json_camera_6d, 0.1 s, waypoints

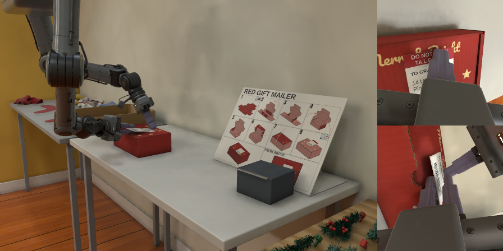R -235 13 1356, 62 3 79, 16 -98 -8, 12. L -151 1 1412, 45 89 -2, 33 -19 -93, 0. Base. Camera 392, 0 -98 -21
{"right": {"position": [-0.235, 0.013, 1.356], "rotation": [-0.770, -0.177, 0.613, 0.159, -0.984, -0.084], "gripper": 0.012}, "left": {"position": [-0.151, 0.001, 1.412], "rotation": [0.831, -0.408, 0.379, 0.330, -0.188, -0.925], "gripper": 0.000}, "base": [0.000, 0.000, 0.000]}

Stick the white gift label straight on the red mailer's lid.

{"right": {"position": [-0.256, 0.009, 1.327], "rotation": [-0.770, -0.176, 0.613, 0.159, -0.984, -0.083], "gripper": 0.012}, "left": {"position": [-0.151, 0.004, 1.412], "rotation": [0.832, -0.405, 0.380, 0.331, -0.187, -0.925], "gripper": 0.000}, "base": [0.000, 0.000, 0.000]}
